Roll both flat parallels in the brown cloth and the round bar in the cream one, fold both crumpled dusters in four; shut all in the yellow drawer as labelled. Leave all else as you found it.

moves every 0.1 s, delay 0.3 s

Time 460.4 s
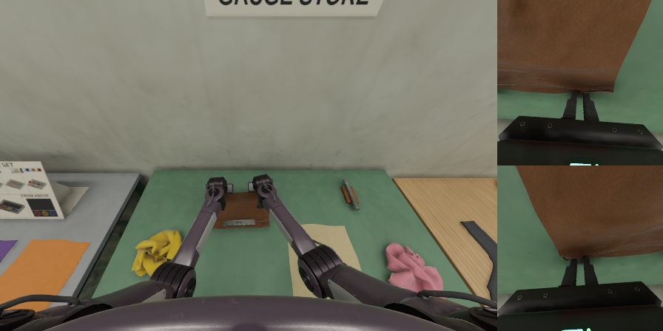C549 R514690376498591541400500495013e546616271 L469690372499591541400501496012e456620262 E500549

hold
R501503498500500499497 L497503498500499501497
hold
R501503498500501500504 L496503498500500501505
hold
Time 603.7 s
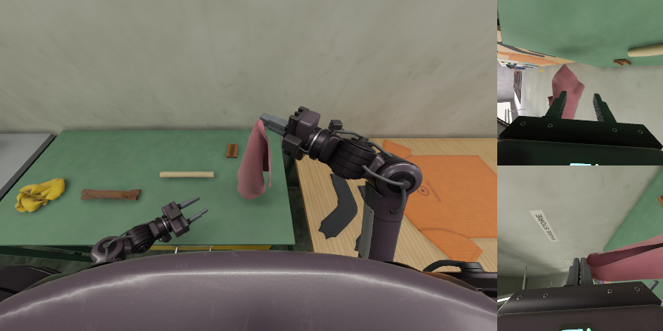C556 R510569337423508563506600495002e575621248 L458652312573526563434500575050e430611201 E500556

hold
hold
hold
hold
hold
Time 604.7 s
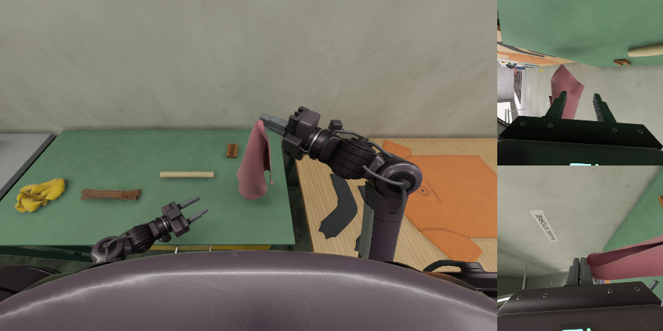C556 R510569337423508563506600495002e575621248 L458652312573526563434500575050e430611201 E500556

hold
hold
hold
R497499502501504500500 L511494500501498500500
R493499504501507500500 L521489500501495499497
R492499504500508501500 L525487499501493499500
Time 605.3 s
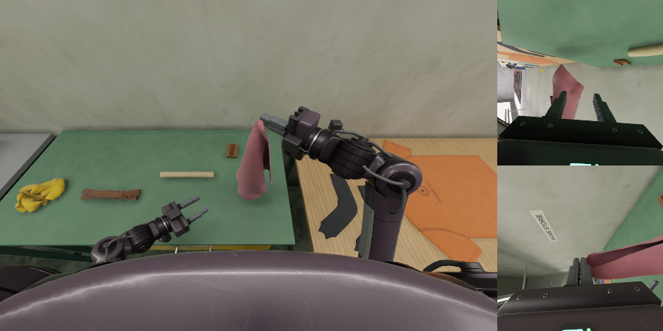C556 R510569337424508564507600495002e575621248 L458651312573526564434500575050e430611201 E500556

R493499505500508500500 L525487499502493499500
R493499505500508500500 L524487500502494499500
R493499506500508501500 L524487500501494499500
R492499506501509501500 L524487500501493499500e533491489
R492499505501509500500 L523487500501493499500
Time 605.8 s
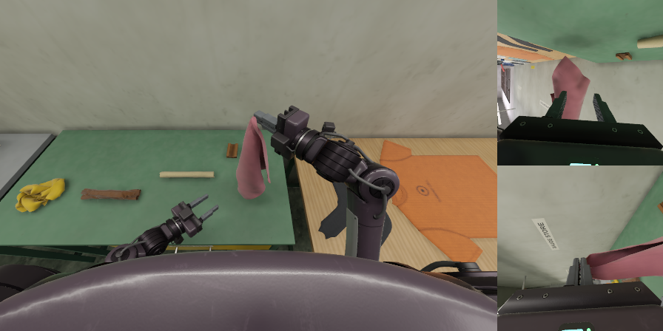C556 R505569340433508574506600494002e565623244 L470645312566523572426499568047e444608194 E500556

R493497504500508500500 L523487500502494499500e522487489
R494499504500507500500e491498488 L522488499502494499500e513487489
R496501502500505500500e507500496 L513492499e506492492
Re519501505
Re522501509
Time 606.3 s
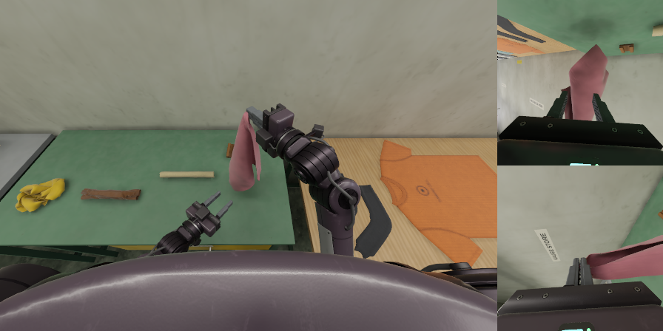C556 R501569344445508583505600493002e554623235 L484638313556520580418500558047e458602188 E500556

R499498500501501501500e518500509 L504498500500499500500
R496497503501504501500e508500507 L513493500501496499500e505492493
R495499502500506500500e500499505 L517490499501495499500e498490490
R497501499 L510494498e481495492
L502498498e467501496
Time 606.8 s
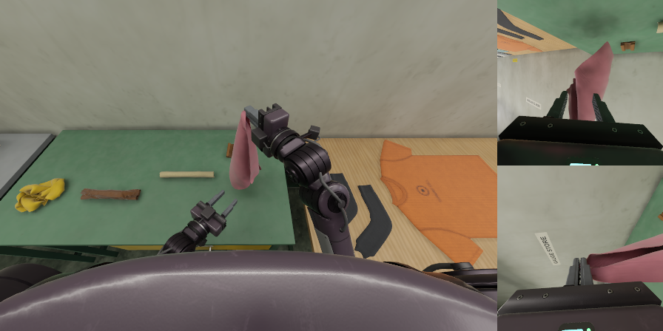C556 R499569345449507586504600493002e562623239 L488636313553519583416500554047e459600186 E500556

Le462503499
Le461502502
Le461501504
Le462501507
Le463501509
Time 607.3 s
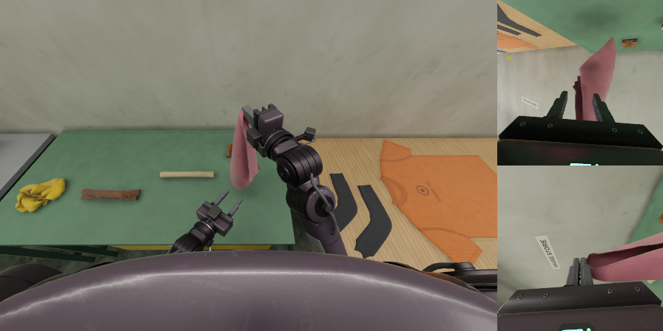C556 R499569346451508587504600493002e562623239 L489635314552519583415500553047e443599184 E500556

Le464500511
Le466500514
Le467500516
Le472499516
Re510499508
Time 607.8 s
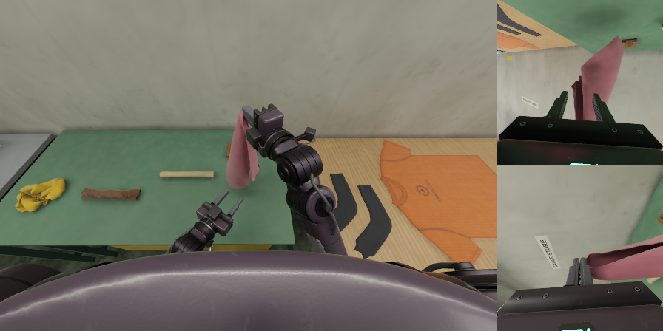C556 R499569345451508587504600493002e562623239 L489635313552519583415500553047e422600190 E500556

Re519499513
Re520497514 L502499498500500500497
R500497501500502501500e510497514 L508496499501498500500e502502502
R496498504500506500500 L516491500501495500500e511506500
R494500503500506500500 L515491499501496499500
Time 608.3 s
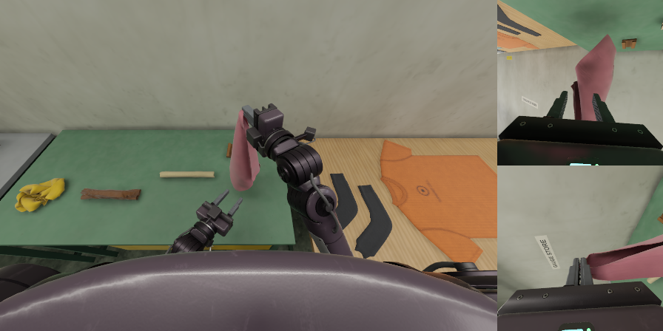C556 R499569345451508587504600493002e569623243 L489635313552519583415500553047e415599194 E500556

R497501499 L507495499
hold
hold
hold
hold
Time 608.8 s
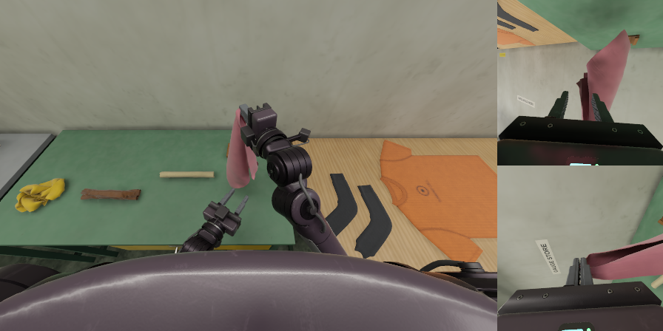C556 R497569347457508590503600493002e566623247 L495632314548517586413500549044e419601193 E500556

hold
hold
hold
hold
hold
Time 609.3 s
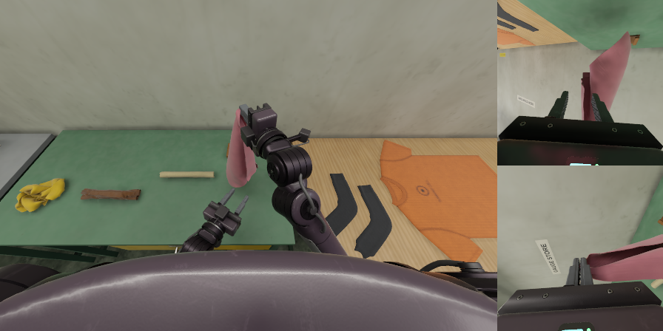C556 R497569347457508590503600492002e566623247 L494632314548517586413500549044e419601193 E500556

hold
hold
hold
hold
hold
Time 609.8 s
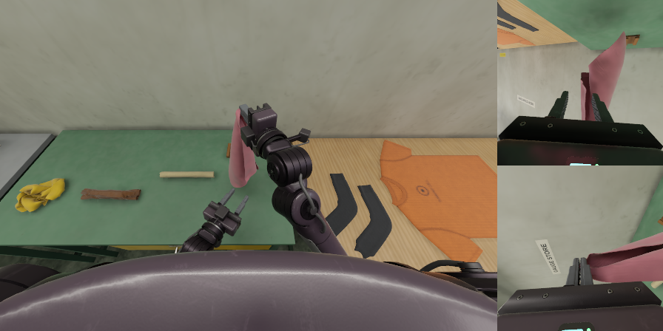C556 R497569347457508590503600492002e566623247 L494632314549517586413500549044e419601193 E500556

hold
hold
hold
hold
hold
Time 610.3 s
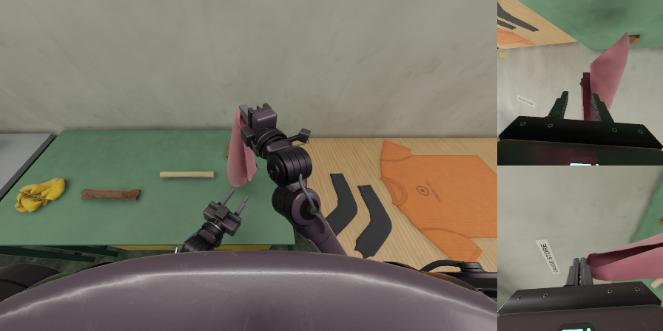C556 R497569347457508590503600492002e566623247 L494632314549517586413500549044e419601193 E500556

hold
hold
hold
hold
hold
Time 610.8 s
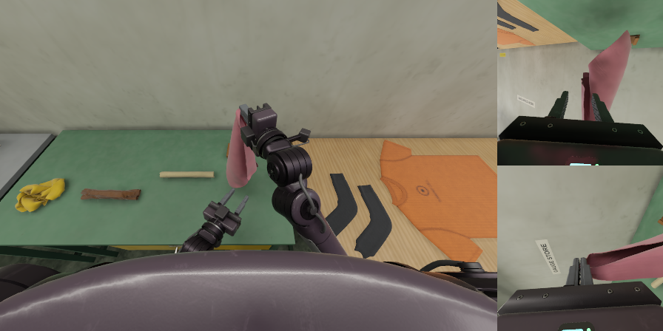C556 R497569347457508590503600492002e566623247 L494632314549517586413500549044e419601193 E500556

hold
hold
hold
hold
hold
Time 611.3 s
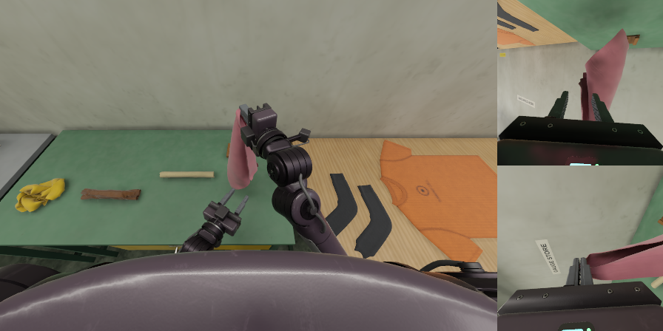C556 R497569347457508590503600492002e566623247 L494632314549517586413500549044e419601193 E500556

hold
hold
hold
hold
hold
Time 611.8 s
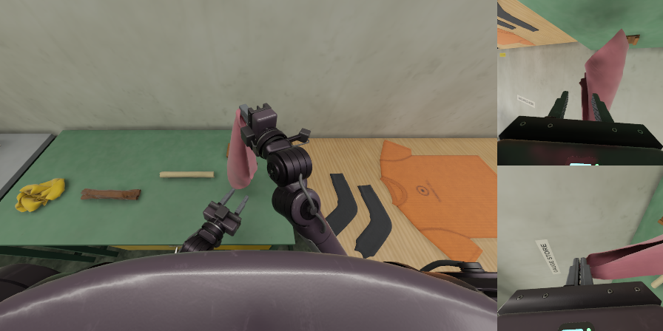C556 R497569347457508590503600492002e566623247 L494632314549517586413500549044e419601193 E500556

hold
L504499503500499500496
L507499508500500500493
L508499510
L507500510
